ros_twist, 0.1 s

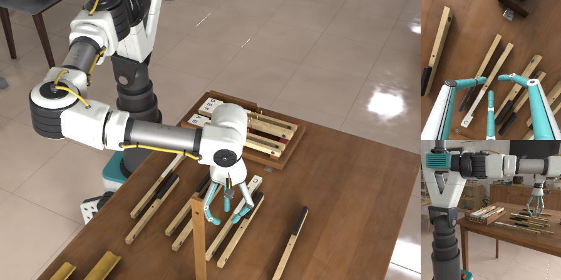R 480 -470 788, -1 0 -100, -98 18 1, 34, tips 0 -18 200, 23 14 199, -23 13 199. Base. Camera 728 -1265 1764, -26 71 -66, 94 33 -2

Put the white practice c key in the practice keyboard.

twist: {linear: {x: 0.001, y: -0.002, z: -0.024}, angular: {x: 0.00, y: 0.00, z: 0.00}}
gripper: {position: 0.034}
thumb: {thumb_x: 0.000, thumb_y: 0.000, thumb_z: 0.000}
index: {index_x: 0.000, index_y: 0.000, index_z: 0.000}
middle: {middle_x: 0.000, middle_y: 0.000, middle_z: 0.000}
cmd_vel: {linear: {x: 0.000, y: 0.000}, angular: {z: 0.00}}
